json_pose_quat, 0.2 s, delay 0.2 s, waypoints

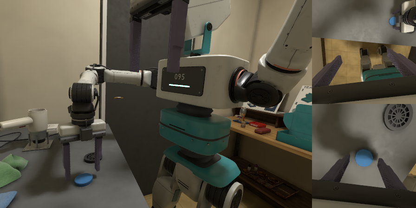R 445 -117 38, 0 0 -100, -100 -1 0, 79. L 358 102 380, 0 0 -100, 0 -100 0, 128. Base. Camera 562 374 351, -63 -76 -16, -77 63 7
{"right": {"position": [0.445, -0.117, 0.038], "rotation": [0.002, 0.709, -0.705, 0.001], "gripper": 0.079}, "left": {"position": [0.358, 0.102, 0.380], "rotation": [0.000, -1.000, 0.000, 0.000], "gripper": 0.128}, "base": [0.000, 0.000, 0.000]}

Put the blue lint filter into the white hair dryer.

{"right": {"position": [0.446, -0.117, 0.019], "rotation": [0.004, 0.710, -0.704, 0.006], "gripper": 0.076}, "base": [-0.001, 0.000, 0.000]}
